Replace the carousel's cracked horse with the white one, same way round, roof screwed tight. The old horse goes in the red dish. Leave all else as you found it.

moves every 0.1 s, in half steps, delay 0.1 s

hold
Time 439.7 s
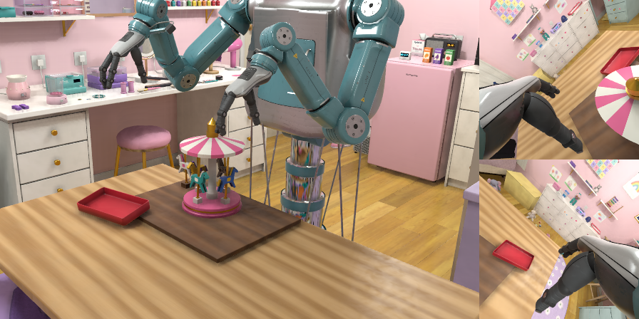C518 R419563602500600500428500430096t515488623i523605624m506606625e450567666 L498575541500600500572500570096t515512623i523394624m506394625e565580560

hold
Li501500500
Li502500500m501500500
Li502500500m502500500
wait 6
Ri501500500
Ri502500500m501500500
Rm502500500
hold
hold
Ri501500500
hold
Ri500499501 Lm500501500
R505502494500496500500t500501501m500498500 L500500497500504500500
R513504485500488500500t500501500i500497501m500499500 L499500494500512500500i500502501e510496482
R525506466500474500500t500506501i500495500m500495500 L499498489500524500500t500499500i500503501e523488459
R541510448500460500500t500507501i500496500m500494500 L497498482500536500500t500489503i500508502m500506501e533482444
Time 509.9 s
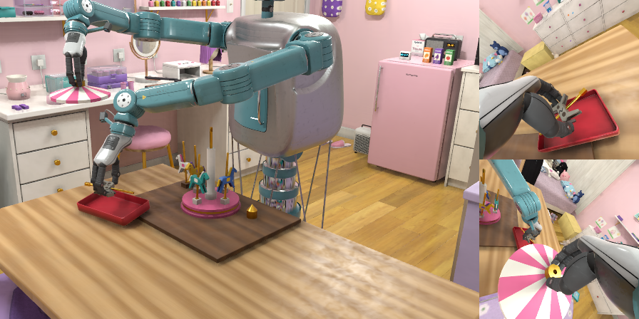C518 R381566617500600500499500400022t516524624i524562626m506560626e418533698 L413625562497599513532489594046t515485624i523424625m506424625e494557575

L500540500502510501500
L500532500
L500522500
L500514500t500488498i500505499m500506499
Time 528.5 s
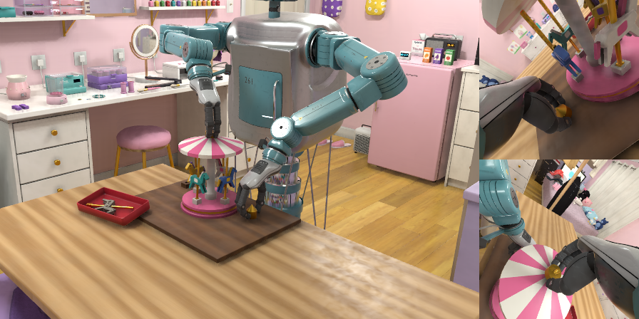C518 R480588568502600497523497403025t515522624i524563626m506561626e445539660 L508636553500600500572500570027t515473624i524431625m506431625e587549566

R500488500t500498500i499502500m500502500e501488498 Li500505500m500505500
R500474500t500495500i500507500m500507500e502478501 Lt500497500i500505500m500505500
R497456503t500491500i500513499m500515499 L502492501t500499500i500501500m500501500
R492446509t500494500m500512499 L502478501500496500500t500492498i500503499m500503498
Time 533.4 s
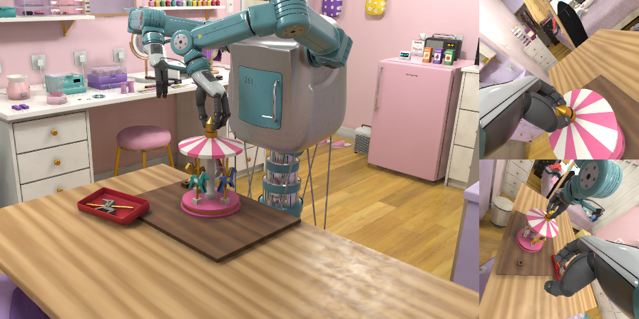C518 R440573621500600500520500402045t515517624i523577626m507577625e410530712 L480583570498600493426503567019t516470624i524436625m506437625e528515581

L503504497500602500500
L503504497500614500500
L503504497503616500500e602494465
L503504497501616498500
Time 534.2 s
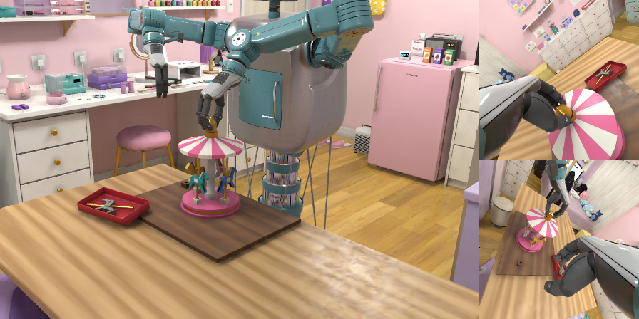C518 R440573621500600500520500402045t515517624i523577626m507577625e410530712 L480583569494600502565503576019t516471624i524436625m506437625e565513569

L503504497500588500500
L503504497500580500500
L501504496500576500500e518538491
L501504496502576501500e507558485
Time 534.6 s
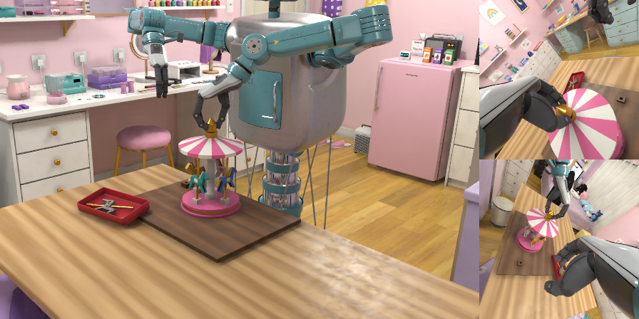C518 R440573621500600500520500402045t515517624i523577626m507577625e410530712 L480583569496600505597502524019t516470624i524435625m507436625e576520567

L501504496502576501500e491568485
L498504496500584500500e469574484
L498504496500596500500
L498504496502604501500
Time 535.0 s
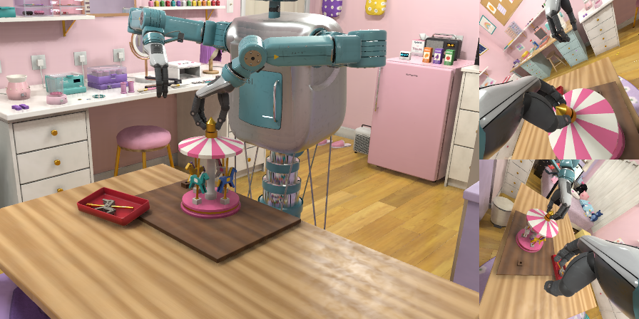C518 R440573621500600500520500402045t515517624i523577626m507577625e410530712 L480583569500600506594502467019t516470624i524435625m507436625e574532564

L498504496502612501500
L497504497500616500500
L497504497500616500500e367502525
L498504499500602500500
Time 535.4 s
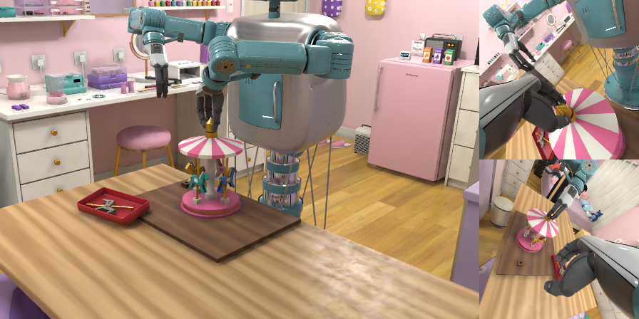C518 R440573621500600500520500402045t515517624i523577626m507577625e410530712 L480583569504600505543503410019t516470624i524435625m507436625e555539565

L498502499498580499500t499486496i498510497
L498502499498550499500e441492524
L500502497498522499500
L500502497
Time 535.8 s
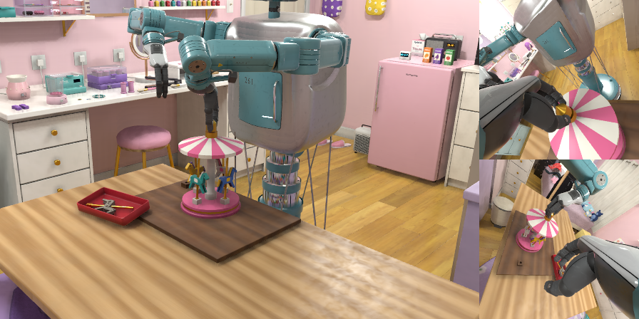C518 R440573621500600500520500402045t515517624i523577626m507577625e410530712 L480583569506600503495504400019t516470624i524435625m507436625e536538571

hold
L500502497500500500500
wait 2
Lt500490497i499507498m500505498
L500502497499500502500t500497499i500502499m500501499
L501500498496498507500t500501500i500499500m500499500
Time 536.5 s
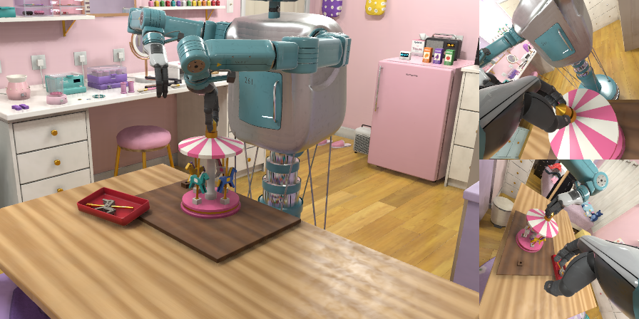C518 R440573621500600500520500402045t515517624i523577626m507577625e410530712 L480583569506600503494504400020t515470624i524435625m507436625e535538571

L504498501493494512500t500501500i500499500m500499500
L504498501495476509500t500502500i500498500m500498500
L503498500497452503500t500502500i500498500m500498500
L500500500499422502500t500503500i500497500m500497500e584496476
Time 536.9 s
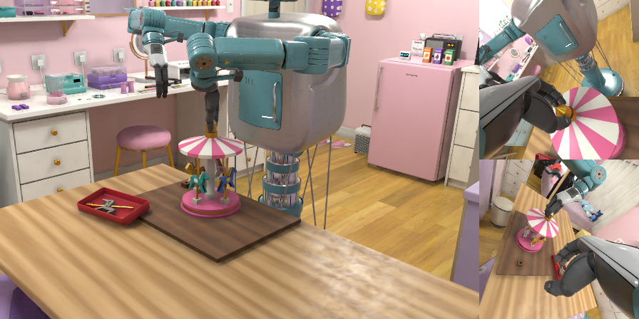C518 R440573621500600500520500402045t515517624i523577626m507577625e410530712 L480583569501600500506500400025t515472624i524432625m507433625e541537568

L500500500499398502500
L503498500502386501500t500502500m500498500
L503498500502386501500t500502500e606484494
L500498500500394503500
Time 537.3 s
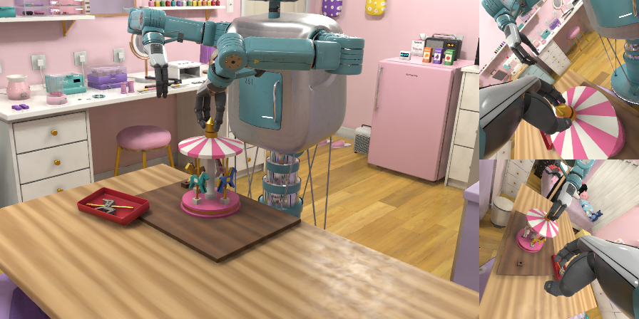C518 R440573621500600500520500402045t515517624i523577626m507577625e410530712 L480583569501600499570499429030t515475624i524430625m507430625e561537564

L499498502500402503500m499500500e565462507
R500502500 L499500502500408503500
L500500500502412501500
L502498501502414501500
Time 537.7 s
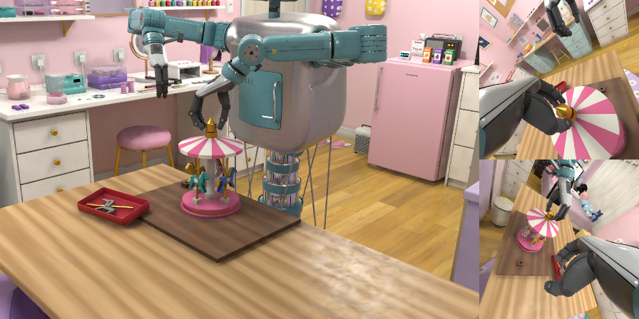C518 R440573621500600500520500402045t515517624i523577626m507577625e410530712 L480583569501600499600499490031t515476624i524430625m506430625e574530565

L502500501500414500500e491460508
L499500502499412502500
L498498499499408502500
L498498499500398500500e431474505
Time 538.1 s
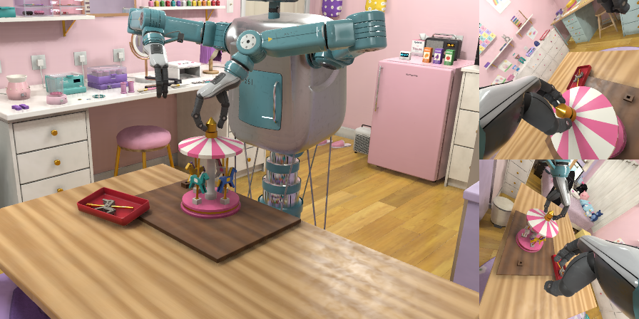C518 R440573621500600500520500402045t515517624i523577626m507577625e410531712 L480583569501600500587500550031t515476624i524430625m506430625e573523566

L498500499500388500500
L497500500500384500500e393470520
L497502500500384500500
L498500499498384499500
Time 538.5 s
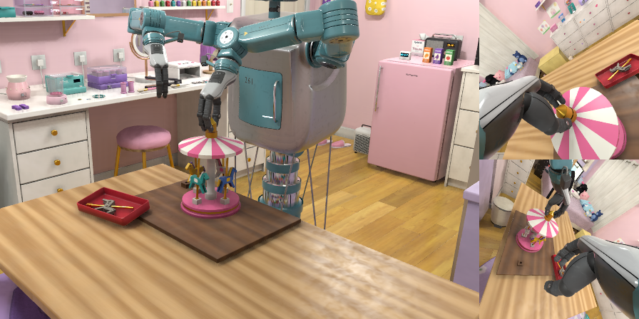C518 R440573621500600500520500402045t515517624i523577626m507577625e410530712 L480583569500600501526500597031t515476624i524430625m506430625e557518568

L502500501498384499500t500497500i500504500m500504500e402502531
L500500503501384498500t500501500i500505500m500505500e408496538
L500502503501390498500i500505500m500505500e419486545
L499500502501412498500i499505500m500505500e441490537
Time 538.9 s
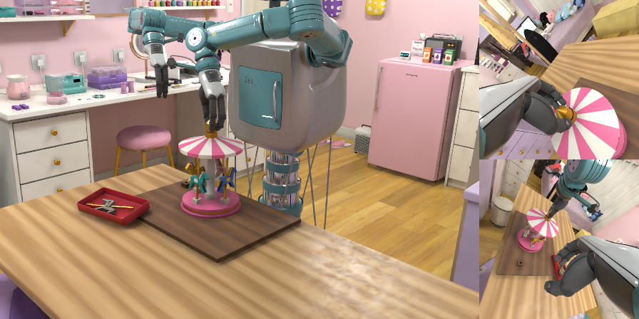C518 R440573621500600500520500402045t515517624i523577626m507577625e410530712 L480583569500600500446500584028t515476624i524434625m506434625e537516575

L499498502500438500500i499505500m500505500
L502500501500468500500i500505500m501500500
Lt500499500i500501499m500501499
Lt501494500i500502499m500503499
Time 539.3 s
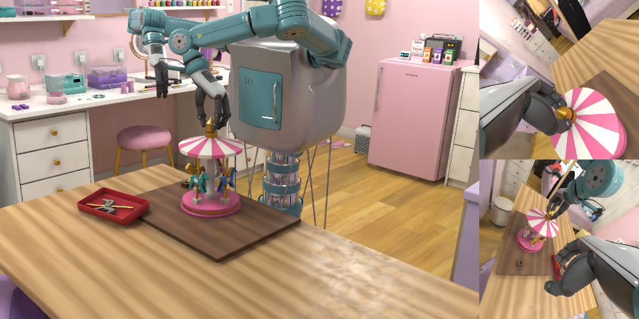C518 R440573621500600500520500402045t515517624i523577626m507577625e410531712 L480583569500600500419500558025t515477624i524439626m507437626e529516580

L499500502500506500500t501488498i499505498m499506498
L499500502500526500500t501485497i499507498m500508497
L500502500500554500500t501488497m500507497
L500502500500584500500t501488497i498509498m500508497e547476484
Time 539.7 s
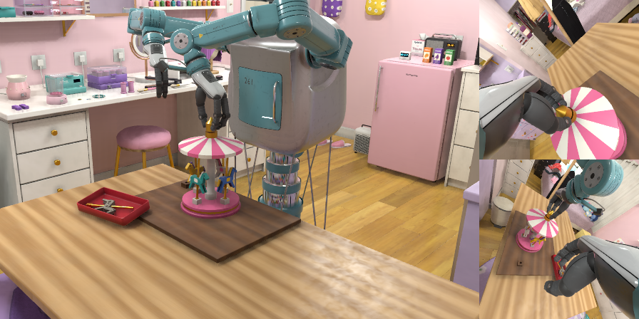C518 R440573621500600500520500402045t515517624i523577626m507577625e410531712 L480583569500600500427500568020t515473624i524438625m506438625e529516580

L500502500500604500500t501487497
L500502500500614500500t501485496i498509497m499509497
L500502500500616500500
L500502500500616500500
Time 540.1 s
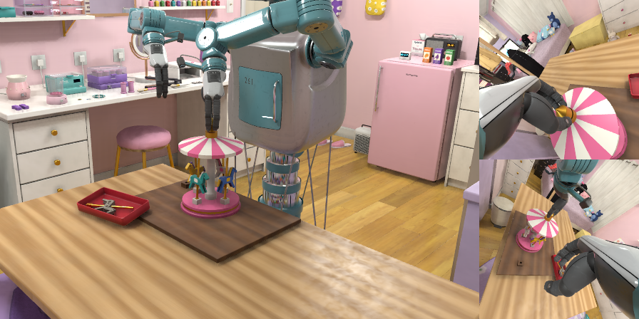C518 R440573621500600500520500402045t515517624i523577626m507577625e410530712 L480583569500600500492500600020t516474624i523439625m506439625e542512575

L502504501501614498500t500484496
L503504500501614498500e602526478
L503504500503612500500
L503504500502600501500
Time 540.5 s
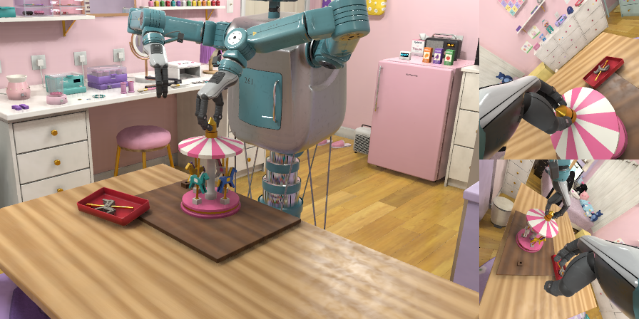C518 R440573621500600500520500402045t515517624i523577626m507577625e410530712 L480583569501600500568500573020t516473624i523439625m506439625e563515568

L503506500502590501500e554522495
L504506498501584498500t499485496i499510497
L503506497501580498500
L503506497503580500500e507556485
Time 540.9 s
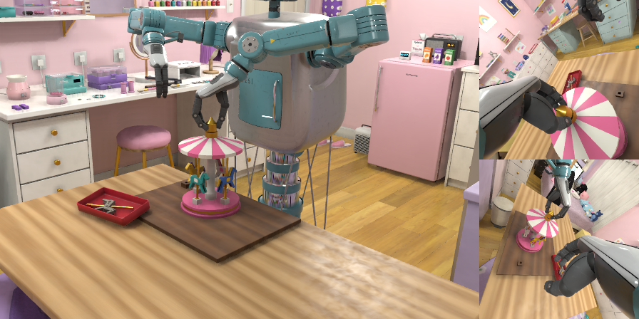C518 R440573621500600500520500402045t515517624i523577626m507577625e410530712 L480583569500600499599500516020t516473624i524438625m506439625e574520567

L503506497503584500500e493576484
L503506497503590500500e472580484
L503506497501596498500
L503506497501604498500
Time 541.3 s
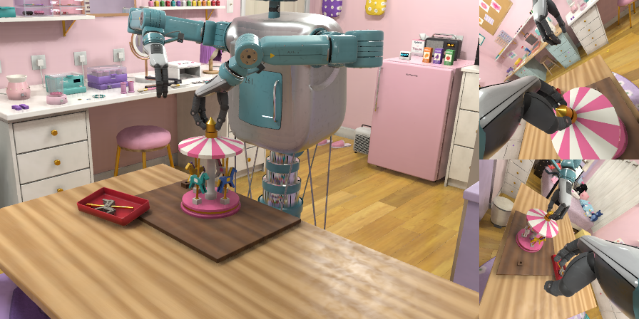C518 R440573621500600500520500402045t515517624i523577626m507577625e410530712 L480583569499600499590500456019t516473624i524439625m506439625e572533564

L503506497501612498500
L503506497503616497500
L501506496503610497500e384500524
L501504496501588498500t499486496
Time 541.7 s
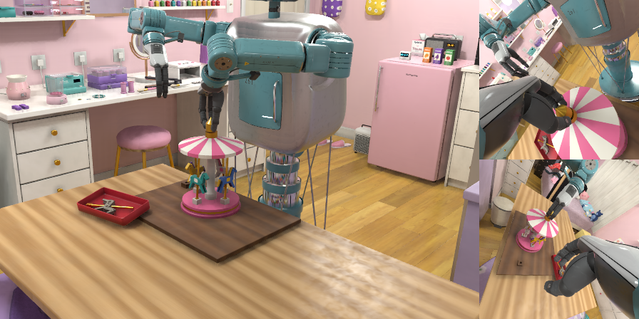C518 R440573621500600500520500402045t515517624i523577626m507577625e410530712 L480583570499600500531500405019t515473624i524438625m506439625e554539565

L501504496500560497500
L501504496500530497500
L501504496500510497500
hold
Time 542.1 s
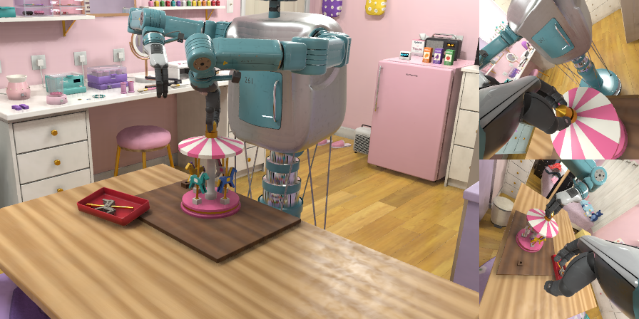C518 R440573621500600500520500402045t515517624i523577626m507577625e410530712 L480583570499600500494500400019t515473624i524438625m506439625e540538569

hold
L498500499500500500500
hold
hold
hold
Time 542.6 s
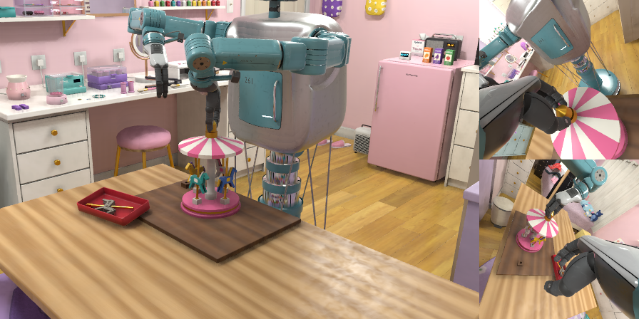C518 R440573621500600500520500402045t515517624i523577626m507577625e410530712 L480583570499600500493500400019t515473624i524439625m506439625e540538569

L500502497
L500500500500500500500
hold
L498500499
hold
L500500500500500500500
hold
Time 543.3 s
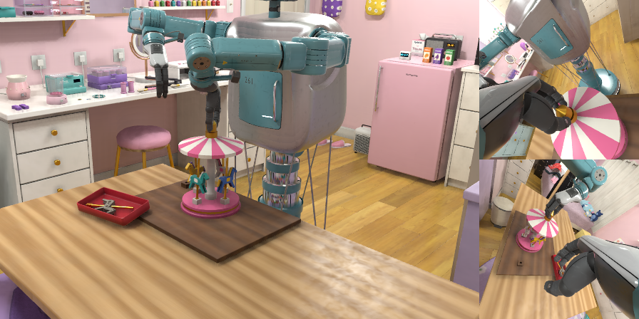C518 R440573621500600500520500402045t515517624i523577626m507577625e410530712 L480583570499600500493500400019t514473624i524439625m506439625e540538569

hold
hold
L500502497501498498500t500490498i498507498m500505498
L499504494500496497500t500497499i500502499m500502499
L499502494t500501500i500499500m500499500
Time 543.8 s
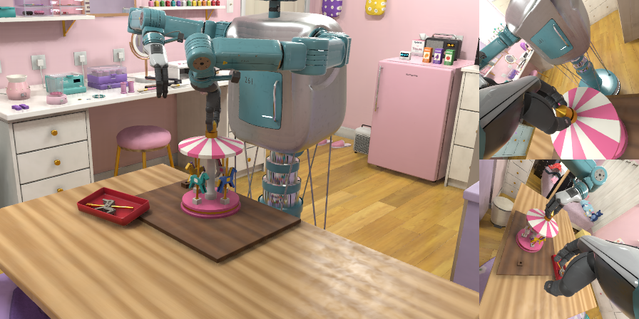C518 R440573621500600500520500402045t515517624i523577626m507577625e410530712 L480583570499600500493500400019t514473624i524439625m506439625e540538569

L499500494498494499500t500502500i500499500m500499500
L500500497500476500500t500502500i500499500m500499500
L500500497500452500500t500503500i500499500m500499500
L501500498500422500500t500504500i499495499m500494499
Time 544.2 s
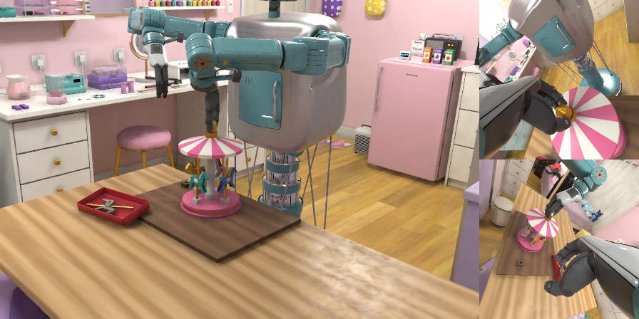C518 R440573621500600500520500402045t515517624i523577626m507577625e410530712 L480583569500600500501500400024t514475624i525436626m506436626e542538568

L501500498500398500500t501502500i499493499m500493499e607496477
L501500498502386501500t501500500
L502498501502384501500i500498500m500498500e607484493
L500498503502392501500m500501500
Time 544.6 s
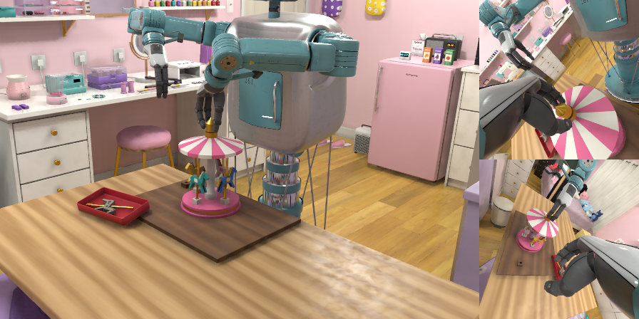C518 R440573621500600500520500402045t515517624i523577626m507577625e410530712 L480583569501600499562499421034t515477624i524429625m506429625e560538564

L500498503502400501500i500501500e567462506
L500500500500408503500
L500498500500412503500
L500500503502414501500
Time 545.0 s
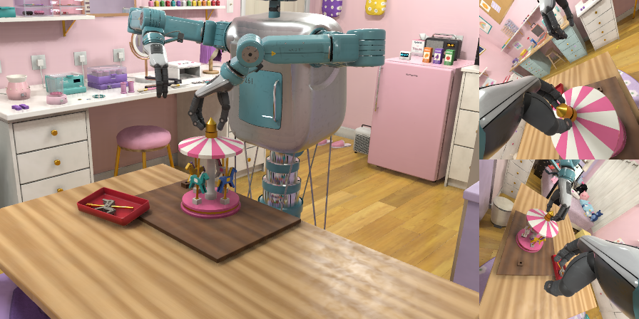C518 R440573621500600500520500402045t515517624i523577626m507577625e410530712 L480583569501600499598499483032t515477624i524429625m506430625e574531564

L500500503502414501500e492466506
L499500502500412500500
L498498499499408502500
L498500499499398502500e431474505
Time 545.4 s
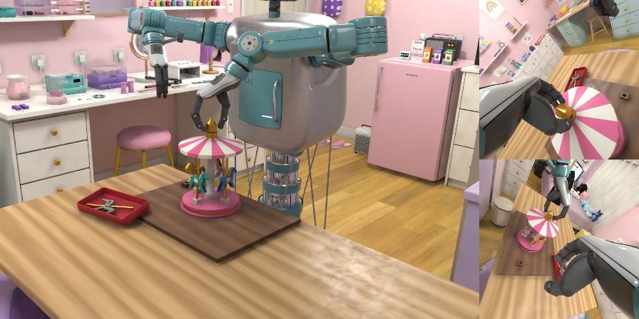C518 R440573621500600500520500402045t515517624i523577626m507577625e410530712 L480583569501600500590499543032t515477624i524429625m506430625e573525566

L498500499500388500500
L498500499500384500500e395474517
L499500502500384500500
L500500500498384499500
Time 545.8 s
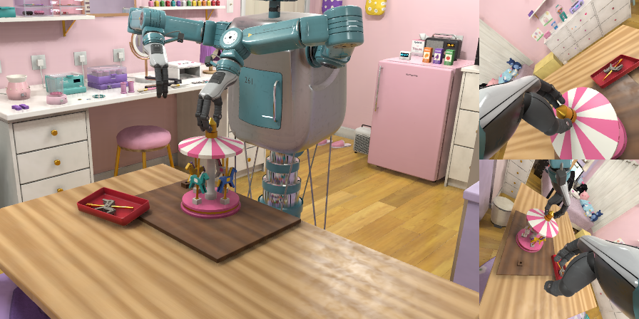C518 R440573621500600500520500402045t515517624i523577626m507577625e410530712 L480583569500600501535500594032t515477624i524429625m506430625e557520567

L502500501500384497500t500498500i500502500m501503500e399496534
L500502503501384498500t500497500i500503500m501504500e406480544
L500500503501390498500t500497500i500503500m500504500e422474547
L500498503500412497500t500501500i500504500m500505500e439478543
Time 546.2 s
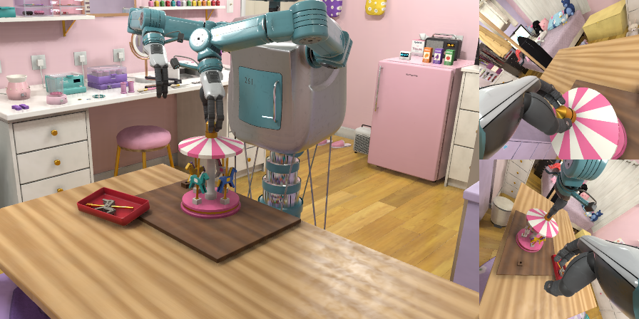C518 R440573621500600500520500402045t515517624i523577626m507577625e410530712 L480583569499600500455500589029t515476624i524431625m507432625e537518574

L499500502498438499500m500505500
L498500499500468500500i500504500m500505500
L500502500i500503501m500499500
Li500504501m500499500
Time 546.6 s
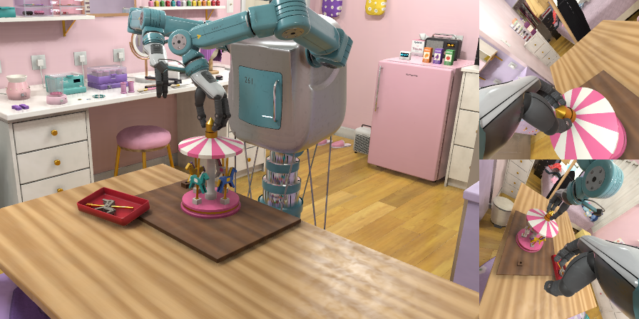C518 R440573621500600500520500402045t515517624i523577626m507577625e410530712 L480583569500600500419500559026t515476624i524435625m507437626e528516580

L499500502500506500500i500505500
L500500500500526500500i500507500
L500500500500554500500t501497500i499503499m500502499e528480492
L500500500500584500500t501491499i499505498m499505498
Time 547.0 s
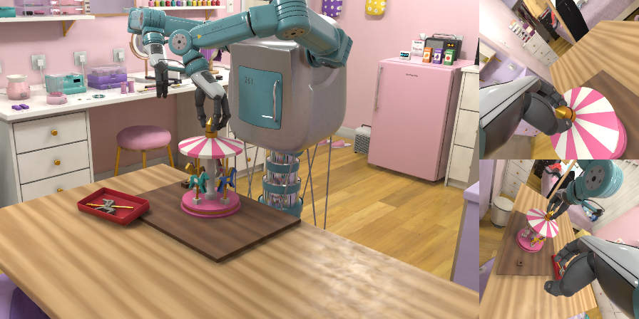C518 R440573621500600500520500402045t515517624i523577626m507577625e410530712 L480583569500600500423500564024t515477624i525439626m507436626e529516580

L499502502500606500500t501485497i498507496m499507497
L500502500502614501500t501484496i498509496m500507497
L502502501502614501500t501484496i498511497m500508498
L502502501500614500500
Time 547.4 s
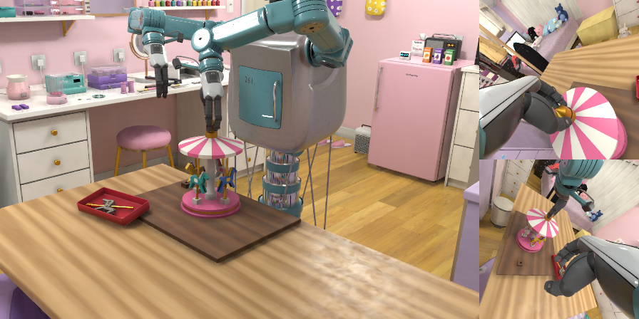C518 R440573621500600500520500402045t515517624i523577626m507577625e410530712 L480584569500600500482500598020t516474624i524439625m506438624e542512575

L502502501500616500500t500485496e605514473
L503504500500616500500i498511496
L503504500503612500500
L504504498503600500500e576528490
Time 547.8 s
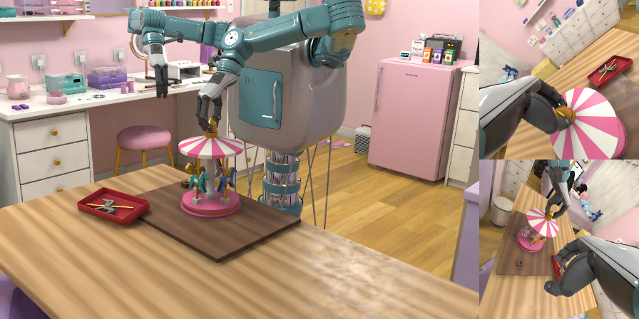C518 R440573621500600500520500402045t515517624i523577626m507577625e410530712 L480583569500600499561500579020t516474624i524439626m506439625e563515569

L504504498503590500500
L504504498500584500500
L503504497500580500500
Re500500500 L503504497503578500500e506558487
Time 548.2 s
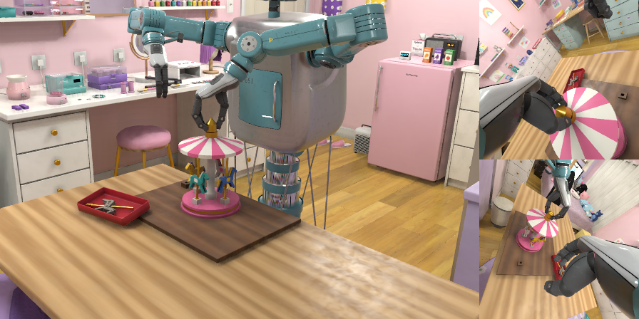C518 R440573621500600500520500402045t515517624i523577626m507577625e410530712 L480583570500600499597500523020t516473624i524439626m506439625e574520567

L503504497503582500500e493576484
L504506495503590500500
L504506495501598498500
L501506496501606498500
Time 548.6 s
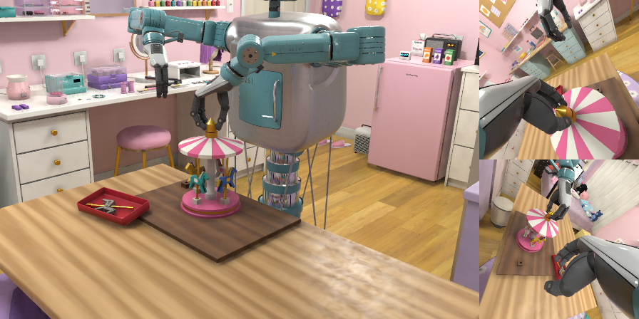C518 R440573621500600500520500402045t515517624i523577626m507577625e410530712 L480583570500600499593500464020t516473624i524439626m506439625e573532564

L501506496501612498500
L501506496501614498500t499485496m500507497
L501506496503608497500e386506522
L501504496503588497500
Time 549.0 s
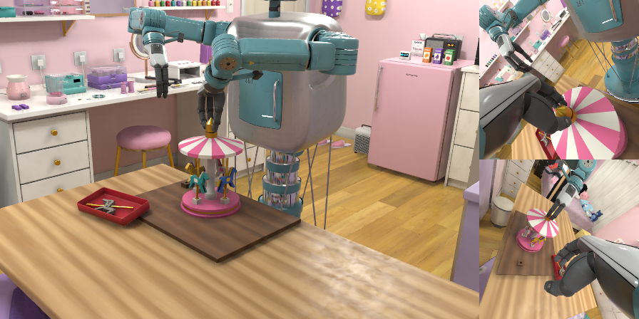C518 R440573621500600500520500402045t515517624i523577626m507577625e410530712 L480584569499600499541500409020t516473624i524439626m506439625e555537565

L501504496500562497500
L500504497500532497500
hold
hold
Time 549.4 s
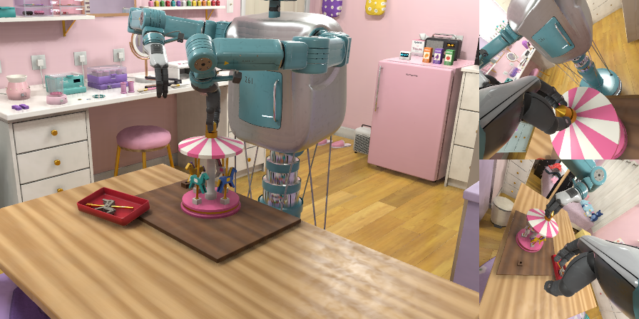C518 R440573621500600500520500402045t515517624i523577626m507577625e410530712 L480584570499600500495500400020t515473624i524439626m507438625e540537569

L498500499500500500500
hold
hold
hold
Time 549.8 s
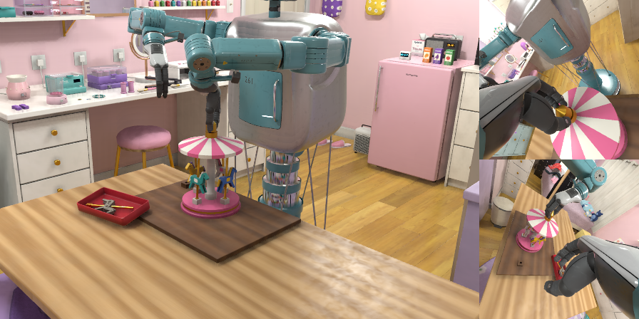C518 R440573621500600500520500402045t515517624i523577626m507577625e410530712 L480584570499600500493500400020t515473624i524439626m507438625e540537569

hold
L500504497t500493498i499505498m500504498
L498504496500496497500t500499500i500501500m500501500
L498502496t500501500i500499500m500499500
L498500496501494498500t500502500i500499500m500499500
L500500497500476500500t500503500i499499500m500499500
L501500498500450500500t500503500i499499499m500498499
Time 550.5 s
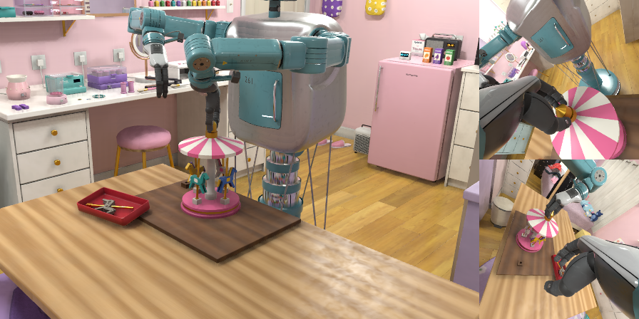C518 R440573621500600500520500402045t515517624i523577626m507577625e410530712 L480584569500600500495500400024t515474624i525436626m507436626e540537569

L501500498501420498500t500503500i499493499m500494499e583500478
L501500498501396498500t500501500m499494499
L500498500503384500500e612490484
L502498501502384501500i500499500m500499501
